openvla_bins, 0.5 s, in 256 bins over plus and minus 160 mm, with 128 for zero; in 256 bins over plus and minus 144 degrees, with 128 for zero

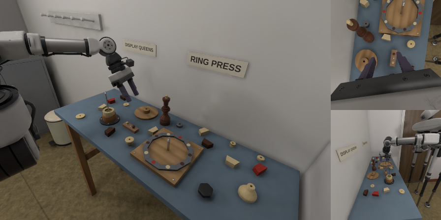R -150 -64 713, 39 85 35, -32 48 -82, 59. Base. Camera 498, 5 -85 -52

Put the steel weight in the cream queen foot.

212 117 121 130 95 107 129 128 128 128
